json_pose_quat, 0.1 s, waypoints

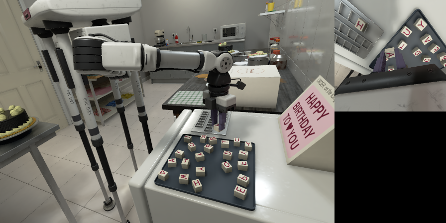R 697 90 75, -1 0 -100, 96 -27 -1, 25. Base. Camera 989 -406 409, -68 60 -42, 70 70 -12
{"arm": {"position": [0.697, 0.090, 0.075], "rotation": [0.000, -0.798, -0.603, 0.004], "gripper": 0.025}, "base": [0.000, 0.000, 0.000]}

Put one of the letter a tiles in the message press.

{"arm": {"position": [0.671, 0.160, 0.075], "rotation": [0.001, -0.664, -0.747, 0.004], "gripper": 0.019}}
